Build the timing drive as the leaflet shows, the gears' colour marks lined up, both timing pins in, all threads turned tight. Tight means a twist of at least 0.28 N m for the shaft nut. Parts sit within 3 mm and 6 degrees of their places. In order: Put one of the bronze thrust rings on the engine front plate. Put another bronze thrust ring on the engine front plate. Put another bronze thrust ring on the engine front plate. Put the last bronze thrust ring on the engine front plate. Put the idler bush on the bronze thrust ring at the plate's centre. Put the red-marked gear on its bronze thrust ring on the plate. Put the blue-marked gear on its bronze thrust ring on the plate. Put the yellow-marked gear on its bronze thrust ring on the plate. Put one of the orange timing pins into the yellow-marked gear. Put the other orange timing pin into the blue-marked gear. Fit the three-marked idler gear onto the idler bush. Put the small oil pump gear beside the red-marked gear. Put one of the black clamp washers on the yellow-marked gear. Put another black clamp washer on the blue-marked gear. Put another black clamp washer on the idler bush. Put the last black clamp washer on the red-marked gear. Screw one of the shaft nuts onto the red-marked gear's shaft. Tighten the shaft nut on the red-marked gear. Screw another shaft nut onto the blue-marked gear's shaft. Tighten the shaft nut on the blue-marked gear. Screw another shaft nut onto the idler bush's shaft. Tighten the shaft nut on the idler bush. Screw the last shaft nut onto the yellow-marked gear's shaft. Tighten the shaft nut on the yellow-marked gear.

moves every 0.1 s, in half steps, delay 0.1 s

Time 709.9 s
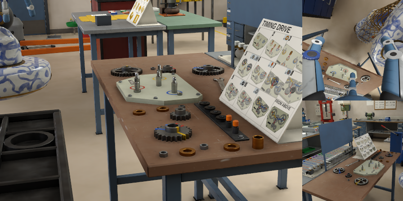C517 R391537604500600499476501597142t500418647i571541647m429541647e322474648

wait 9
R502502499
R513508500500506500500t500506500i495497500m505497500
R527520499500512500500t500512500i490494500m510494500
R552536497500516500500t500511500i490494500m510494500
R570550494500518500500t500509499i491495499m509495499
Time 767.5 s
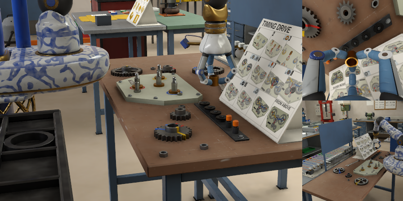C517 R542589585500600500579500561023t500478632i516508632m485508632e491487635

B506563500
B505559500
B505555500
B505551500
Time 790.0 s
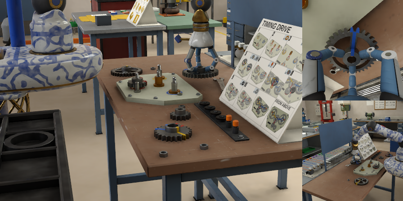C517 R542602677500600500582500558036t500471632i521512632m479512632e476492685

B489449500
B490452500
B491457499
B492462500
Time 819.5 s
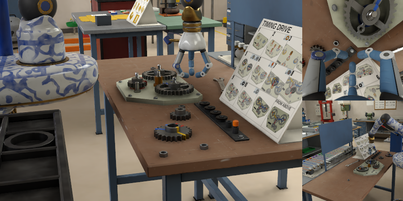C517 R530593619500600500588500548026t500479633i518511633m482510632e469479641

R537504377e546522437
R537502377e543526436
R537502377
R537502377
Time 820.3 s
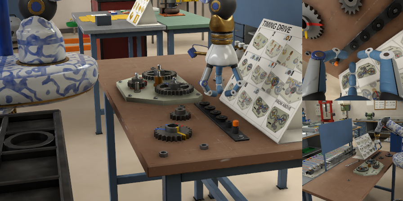C517 R545595567499600501588501547026t500479633i518511633m482510632e487491610

R526514412
R520520431
R516524450
R510520467
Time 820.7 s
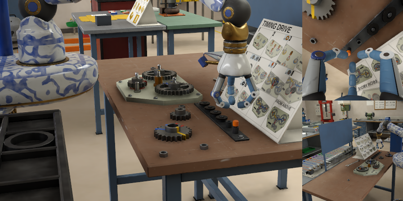C517 R550598550499600501588501547026t500479633i518511633m482510632e492502596

R506514481
R503506490
hold
hold
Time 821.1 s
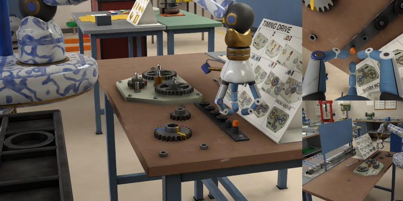C517 R552601546500600500588500547026t500479633i518511633m482510632e493506592

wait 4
R501500502
hold
hold
hold
R499512503
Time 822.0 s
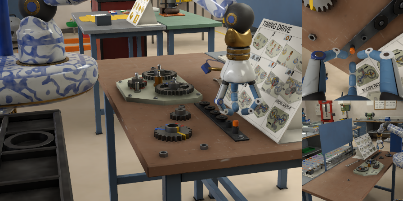C517 R552601546500600500588500547026t500479633i518511633m482510632e493506592

R499524503
R499530503
R500528500t500503500i497498500m502499501
R498524501t500506500i496497500m504498501
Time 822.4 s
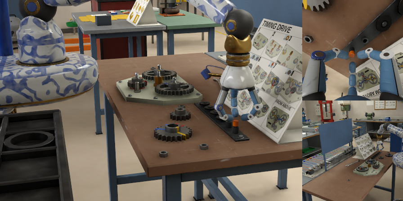C517 R551606547500600500588500547026t500479633i518511633m482510632e493508592

R500516500i496497500m504498500
R500506500t500504500i495497500m505497500
Rt500504500i495498500m505497500
Rt500501500i495498500m505497500
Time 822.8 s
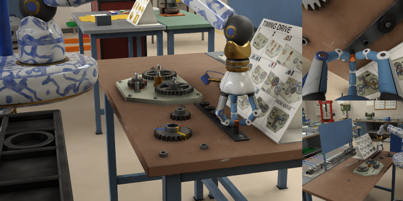C517 R551609547500600500588500547014t500485633i513507633m487507633e494510591

Ri499500499m501499499
Rt500502498i497498497m504498497
Rt500505497i494497496m506497495
Rt500506496i493496495m508496494
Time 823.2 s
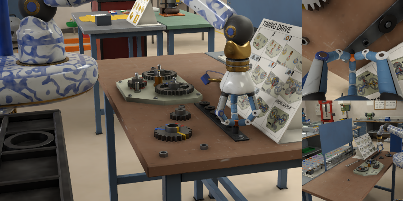C517 R551609547500600500588500547012t500486633i512506633m488507633e494510591

Rt500505497
R500496500t500503498i496498497m505497497
R500484500
R500468500500502500500
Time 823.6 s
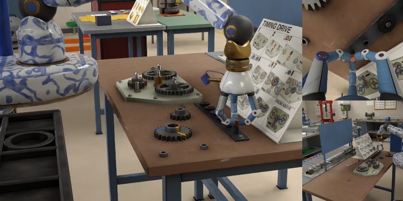C517 R551608547500600500588500547011t500486632i511506632m488507633e494510591

R499452503500506500500e495474515
R493446517500508500500
R475458574500510500500
R454474633500514500500
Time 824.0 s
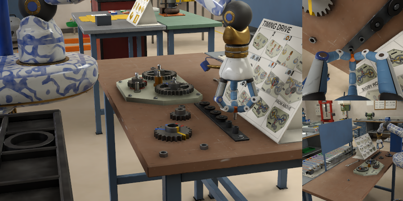C517 R550599549500600500590500543011t500486632i511506632m488507633e493504594

R446484653500516500500i495497497m506496496e464424619
R448486641501516502500t500504497i494497496
R452486629501516504500i494496496m507495495
R455486630501518504500
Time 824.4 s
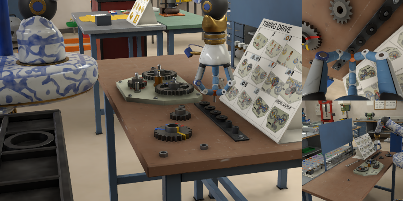C517 R540595579501600500594499533010t500486632i511506632m488507633e485489616

R453486631501518502500
R454488629501518502500t500505497e445470583
R455486626501518502500e444478581
R457488625501518502500
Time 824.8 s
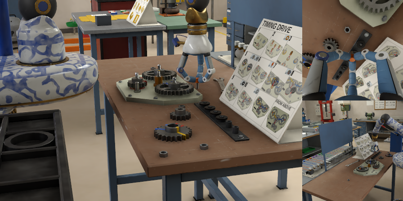C517 R530592606501600500598499520010t500486632i511506632m489506632e474480633

R459494612501516502500
R464502596501516502500
R473514575501514502500
R480522558501514502500
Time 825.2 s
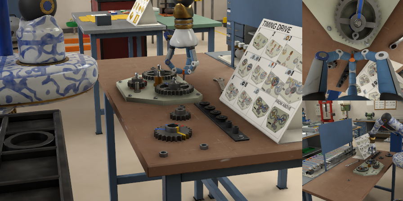C517 R522592628500600500600500508010t500486632i511506632m489506632e463476646

R488520538500512500500t500504498i495498497m506496496
R491512522500510500500t500503498i496498498m504497497
R495506510
hold
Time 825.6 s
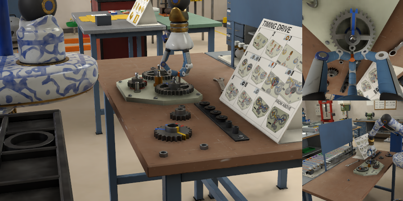C517 R519595635500600499600500500011t500486632i511506632m488506632e461478651

hold
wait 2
R500502500
R502506499
R502508499e504508505
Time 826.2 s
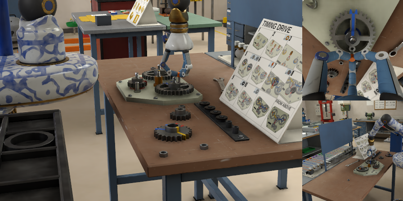C517 R519596635500600500600500500011t500486632i511506632m488506633e461478651

R501510497e504508505
R499510498e505506502
R500510500502500499500e506506500
R500510500
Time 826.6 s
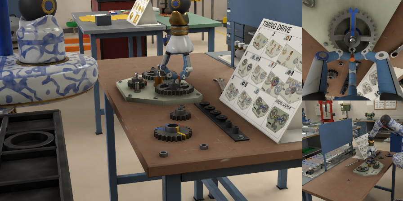C517 R520598635500600500600500500011t500486632i511506632m488506633e462480652

R500510500
R500510500
R500510500
R500510500
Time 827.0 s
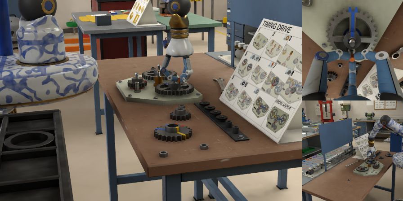C517 R520600635500600500600500500011t500486632i511506632m488506633e463481652

R500510500
R500510500
R500510500
R499508498
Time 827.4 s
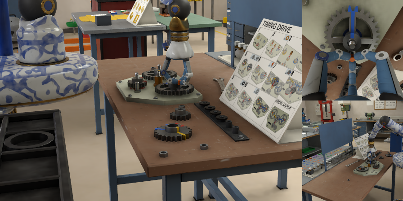C517 R520603635500600500600500500011t500486632i511506632m488506633e464482652

R499508498
R500510500
R501510502
R500510500
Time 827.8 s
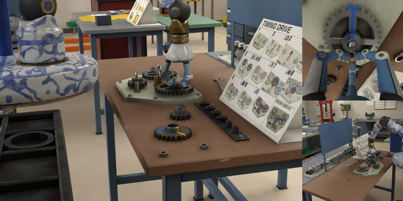C517 R520605635500600500600500500011t500486632i511506632m488506633e465484652

R500510500
R500508500
R500504500
Rt500504498i496497497m505496497
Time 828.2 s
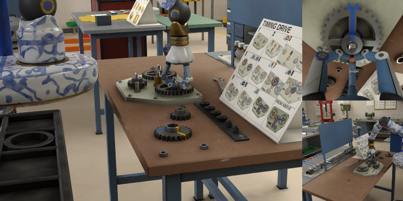C517 R520606635500600500600500500011t500486632i511506632m488506632e466485652

Ri495497497m506496497
Rt500505497i494496496m506496496
R500500500
hold
hold
hold
R500500500
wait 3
Rt500504499i496498498m504497498
R500502500t500501499i499499499m501499499
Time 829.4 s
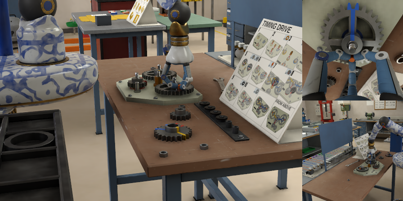C517 R520606635500600500600500500010t500486632i511505632m488506632e466485652

R500500500t500499500i501500500m499500500
R500496500t500498500i501501500m499501500
R500484500t500498500i502501500m499501500
R499468498t500500499i500500499m500500499
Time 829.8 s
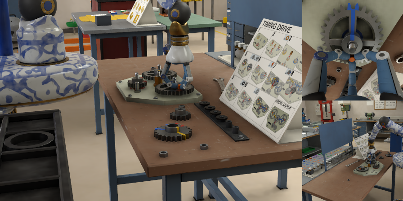C517 R520606635500600500600500500014t500484632i512506632m487507632e466484652

R499444498500498500500t500497500i503501500m497501500
R498432488500496500500t500491500i509505500m492505500
R493454439498494501500t500486501i513509501m487508501
R487486386499494503500t500487502i513509502m487508502e520480448
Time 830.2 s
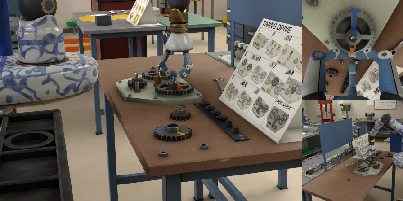C517 R519594633501600501600499502026t500477632i518509632m482509632e461478650

R486504363501492502500t500492502i509506502m491506502e535488437
R484510366500490500500
R484510372498490501500i502501501
R484510372498490501500
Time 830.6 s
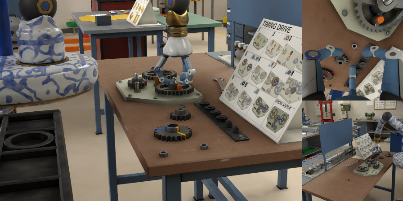C517 R516595606500600501600500509050t500467634i528516634m471516634e467474637

R486510369500490500500
R484510370500490500500e533510425
R484508372498490501500
R486510378498490501500
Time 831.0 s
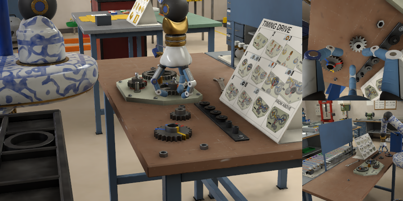C517 R513597578500600501599500516051t500467634i529517634m471517634e475475621

R488514388497490499500
R489518404499490498500
R489522427500492500500
R493524445498492501500e516524462
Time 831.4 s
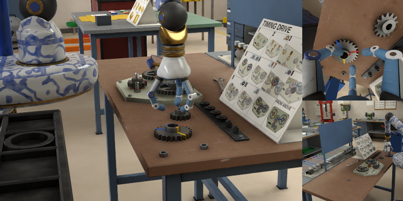C517 R511601556500600501597500523051t500467634i529517634m471517634e479479605

R496520465497494499500e514518478
R497512480499496498500
R499504490
R501500496500498500500
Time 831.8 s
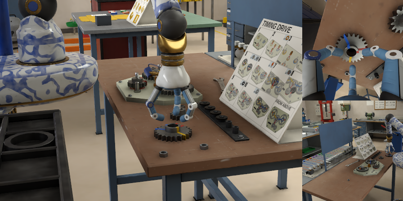C517 R510604549500600501596500527051t500467634i529517634m471517634e482483598

hold
hold
hold
R500512500
R498524501498500501500
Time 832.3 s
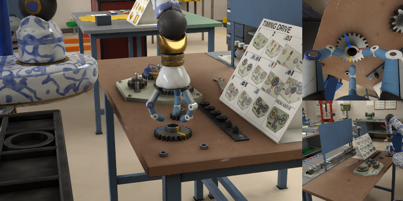C517 R510604549500600501596500528051t500467634i529517634m471517634e482483598

R500532500
R500530500t500503498i498499498m503499498
R500524500t500505498i496498498m504497498
R498516501i496498499m504497499
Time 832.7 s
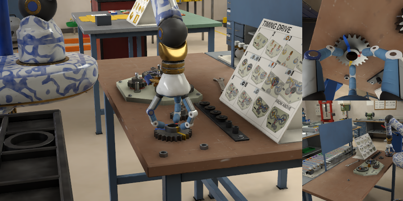C517 R510610549499600500596501528050t500468634i528516634m472516634e484486596

R500506500t500500501i496498500m504497500
Rt500497501i496497500m504498500
Rt500497501i495497500m505498500
Ri498499500m505498500
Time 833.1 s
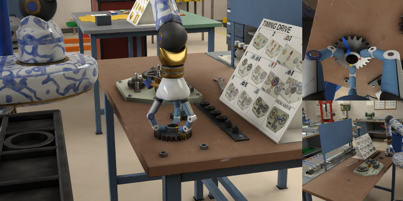C517 R510612549500600500596500528041t500469633i524514633m477513633e485487596

Rt500503499i496498498m504498498
Rt500509496i488494493m511494493
Rt500514493i482490487m517490487
Rt500514493i481489486m518489486
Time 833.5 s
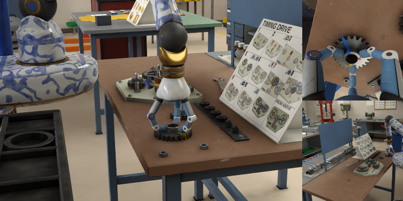C517 R510612549500600500596500528037t500470633i522512633m479512632e485487596

Rt500513494m518490487
Ri482490488
hold
R497496499
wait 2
R500496500
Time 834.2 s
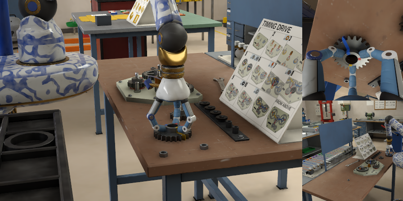C517 R510612549499600500596501528036t500471632i521512632m479512632e485487596

hold
R501488502499496498500
R499474504499488498500
R497464522502478499500
R495462553502468499500
R494458585500458500500e470454553
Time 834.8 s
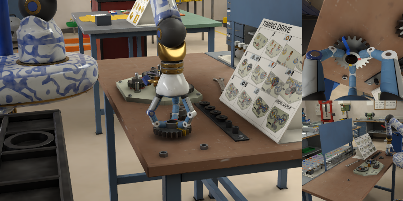C517 R510609551500600500593500536036t500471633i521512632m479512632e483484597

R492458611498450501500
R491464624501444502500
R491470626501440502500
R491472626501438502500
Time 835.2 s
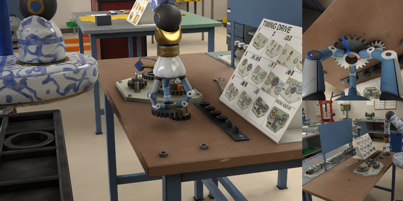C517 R508601572501600500575500566036t500471633i521512632m479512632e475473608

R490474629501436502500
R490474629501432502500e456476556
R491474626501430502500e458480555
R492474628500430500500e458482549
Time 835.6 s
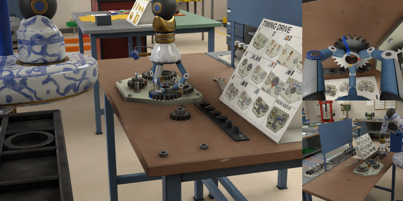C517 R506597599500600499537501593036t500471633i521512632m479512632e466466620

R490474629502430499500e459486540
R490474627503430501500
R490474629501430502500
R491476626500432500500
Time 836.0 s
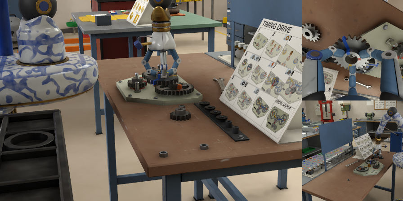C517 R504592626500600500486500599036t500471633i521512632m479512632e457463630

R493476625500434500500
R494482615502438499500e485506535
R494492602502440499500
R493504583502444499500
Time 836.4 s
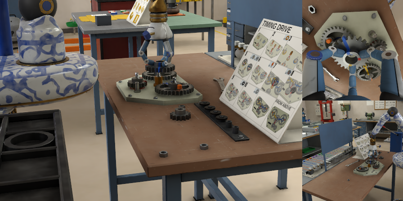C517 R503588652500600499441501581036t500471633i521512632m479512632e452463638

R495514563500448500500
R498516543500454500500
R499512528503460501500
R498504513502472499500
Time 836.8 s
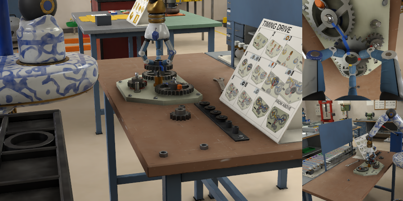C517 R502591666500600499415501553036t500471633i521512632m479512632e454467643

Rt500513492i482491488m519491487
R498494501500496500500
R500494500
hold
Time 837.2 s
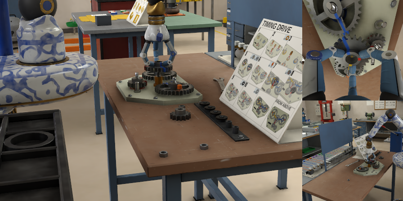C517 R501593668500600500409500541036t500471632i521512632m479512632e455468643

hold
hold
R500496500
R500500500502498499500
R500504500
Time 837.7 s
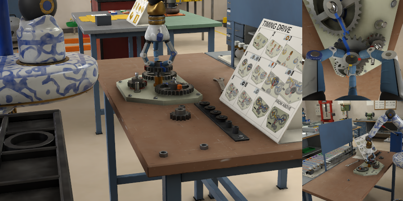C517 R502593668500600500409500541036t500471632i521512632m479512632e455468643

R500506500500498500500
R500506500
R498506501500498500500
R500506500
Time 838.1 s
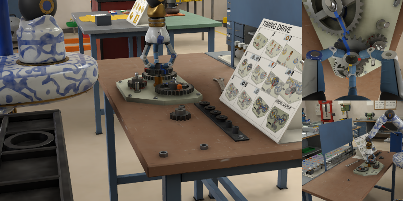C517 R502595668500600500408500540036t500471632i521512632m479512632e457469643

R500504500
R500504500
R497504499
R499506498
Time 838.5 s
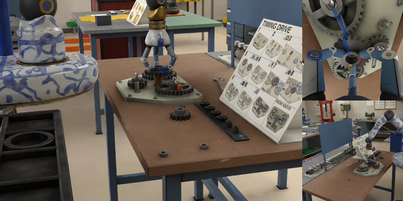C517 R502597669500600500408500539036t500471632i521512632m479512632e458470644

R500506500
R500506500
R500504500
R499504498
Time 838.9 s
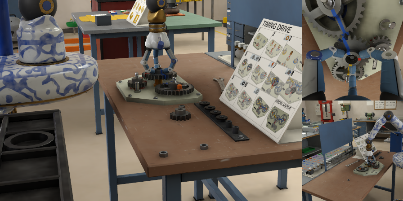C517 R502600669500600500408500539036t500472632i521512632m479512632e459471644

R500506500
R500506500
R500506500
R499504498499500498500
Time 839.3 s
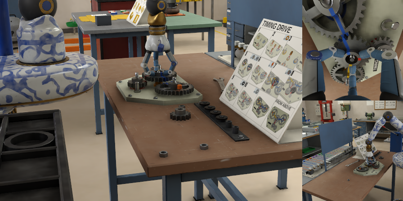C517 R502602669500600500408500540036t500472632i521512632m479512632e460473645

R500506500
R500506500
R500506500
R500504500
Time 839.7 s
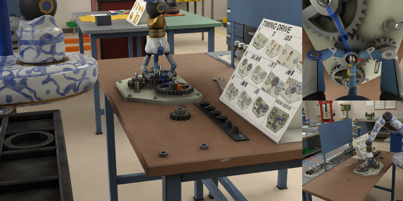C517 R502604669500600500408500540036t500472632i521513632m479512632e461474646

R500504500
R500504500t500512493i481491488m520492486e500506506
Re498504507
hold
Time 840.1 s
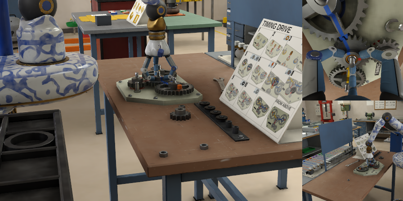C517 R502606668500600500408500539036t500472632i521513632m479512632e462475647

hold
hold
R500494500
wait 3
R500500500t500507497i488494494m513494493
Rt500501499i497499499m503499499
Rt500499500i501500500m499500500
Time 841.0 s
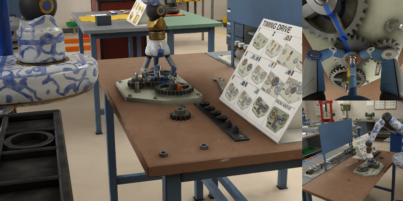C517 R502606669500600500408500540036t500472632i521513632m479513632e462475647

R499496498t500499500i501501500m499501500
R499484498t500498500i501501500m498501500
R499468498i501501500
R499444498500504500500t500498499
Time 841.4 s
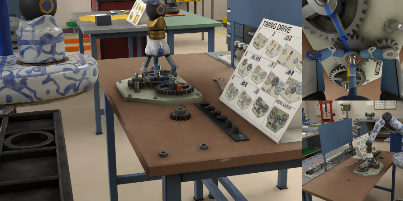C517 R502605668500600500408500539040t500469633i523514633m477514633e461475647

R500430489501508502500t500501500i502501500m498501500
R510448444501510502500
R520478393500514500500
R524496371500516500500m499500500e514482444
